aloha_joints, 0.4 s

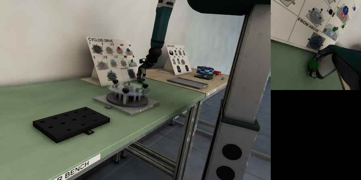R joints 43 91 82 -30 0, 458 -356 17, 0 0 -100, 73 -69 0, 31, tips 15 21 124, 24 67 126, 6 68 125. Torso joints 980. Base. Camera 16 809 297, 36 -89 -27, -91 -41 12
[0.758, 1.584, 1.432, -0.521, 0.000, 0.32, 0.015, 0.021, 0.124, 0.024, 0.067, 0.126, 0.006, 0.068, 0.125, 0.980, 0.000, 0.000, 0.000]

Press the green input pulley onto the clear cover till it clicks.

[0.757, 1.548, 1.476, -0.529, 0.001, 0.15, 0.017, 0.042, 0.119, 0.022, 0.055, 0.123, 0.006, 0.058, 0.121, 0.981, 0.000, 0.000, 0.000]
